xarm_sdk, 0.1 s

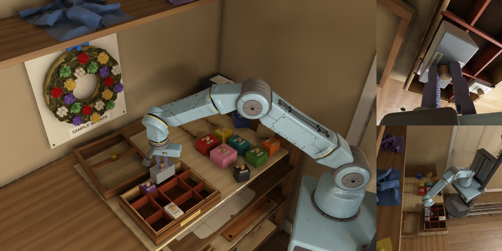R 681 128 140, -1 0 -100, -98 -21 1, 14. Camera 243 956 1015, 29 -74 -60, -93 -37 0
arm.set_servo_cartesian([680.7, 128.4, 139.8, 179.6, -0.2, -77.8])
arm.set_gripper_position(165)

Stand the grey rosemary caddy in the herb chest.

arm.set_servo_cartesian([680.3, 127.5, 134.8, 179.6, -0.2, -77.9])
arm.set_gripper_position(0)
